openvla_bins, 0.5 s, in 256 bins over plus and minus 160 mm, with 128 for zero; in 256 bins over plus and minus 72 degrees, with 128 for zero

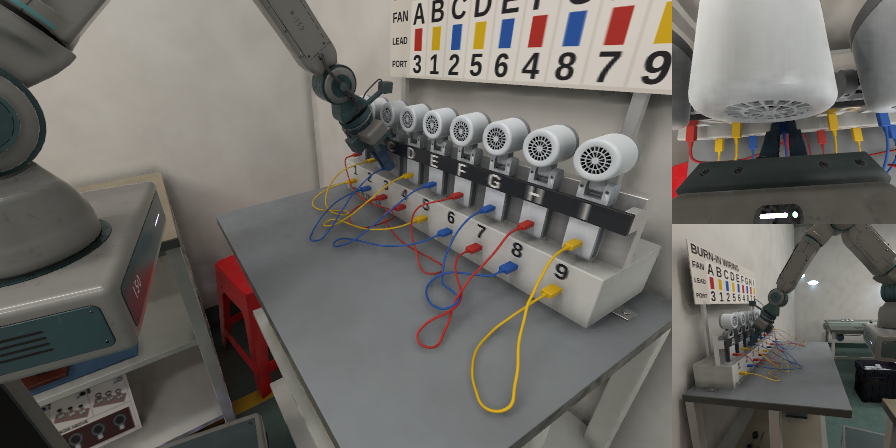R 117 -140 791, 54 58 61, 47 39 -79, 11. Camera 1173, -7 -88 -46

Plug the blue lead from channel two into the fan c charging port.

127 128 128 128 128 128 51
